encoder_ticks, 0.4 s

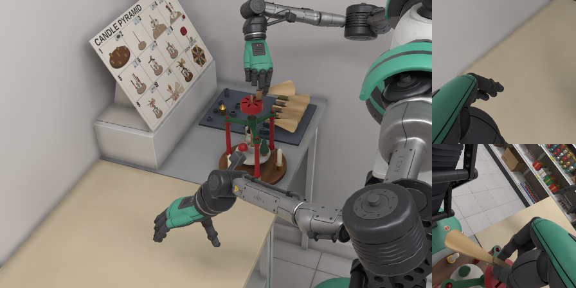R joints 41 42 -36 99 94 -99 -73, 395 -157 279, 1 0 -100, -44 90 0, 0, tips 15 36 124, 16 56 126, 6 45 63, -10 43 56, -22 42 51. L joints 63 92 -86 122 49 -41 49, 406 359 227, -1 0 -100, -100 0 1, 96, tips 15 12 123, 21 -106 124, 4 -106 125, -13 -107 122, -28 -104 102. Torso joints 441. Base. Camera 45 1028 1075, 31 -72 -62, -93 -35 -6
2511,2529,1634,3175,3115,924,1218,0,15,36,124,16,56,126,6,45,63,-10,43,56,-22,42,51,2766,3095,1067,3439,2610,1576,2609,96,15,12,123,21,-106,124,4,-106,125,-13,-107,122,-28,-104,102,441,0,0,2048

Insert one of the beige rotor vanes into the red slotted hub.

2496,2531,1634,3175,3105,945,1219,0,17,50,119,19,41,120,6,44,63,-10,44,56,-21,41,52,2766,3095,1067,3439,2610,1576,2609,96,15,12,123,21,-106,124,4,-106,125,-13,-107,122,-28,-104,102,441,0,0,2048
